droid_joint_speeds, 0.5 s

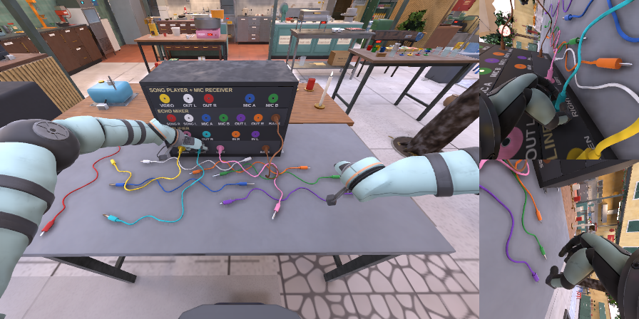R joints 115 81 -122 133 64 -90 106, 478 -333 117, 7 -53 -85, 100 4 6, 14, tips 14 21 90, 14 58 91, 5 37 62. L joints 102 44 -126 56 8 38 37, 699 174 50, 50 -4 -86, -1 100 -5, 6, tips 18 -26 89, 16 -52 93, 6 -38 53. Torso joints 200. Base. Head 0 35. Camera 176 -1 522, 70 0 -71, 0 -100 0

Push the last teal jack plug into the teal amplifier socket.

[0.00, 0.00, 0.00, 0.00, 0.00, 0.00, 0.00, 0.82, 0.000, 0.000, 0.000, 0.000, 0.000, 0.000, 0.000, 0.000, 0.000, 0.06, 0.06, -0.01, 0.13, 0.00, -0.05, 0.02, 0.83, -0.005, 0.005, 0.002, -0.002, -0.007, -0.002, 0.000, 0.002, 0.015, 0.000, 0.000, 0.000, 0.000, 0.00, 0.00]
